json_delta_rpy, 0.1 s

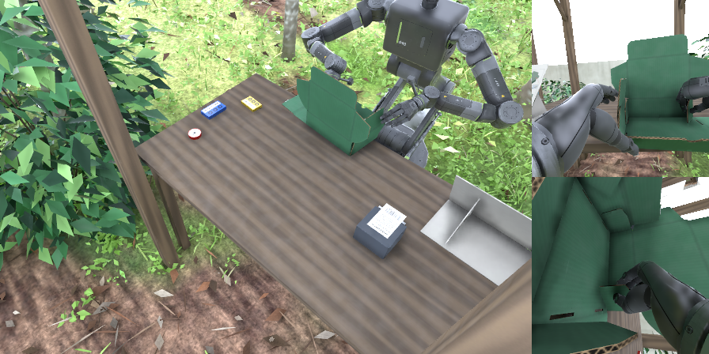R 632 -83 848, 59 -17 -79, 51 84 19, 0, tips 16 41 123, 23 53 125, 3 53 124, -13 54 121, -28 51 109. L 513 138 887, 68 -49 -54, -71 -28 -64, 96, tips 15 12 123, 22 -108 123, 4 -106 125, -13 -107 122, -28 -104 102. Base. Camera 1652 581 1898, -46 -44 -77, -69 73 -1

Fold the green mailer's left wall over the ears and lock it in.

{"right": {"position": {"x": -0.6, "y": 0.3, "z": -1.9}}}
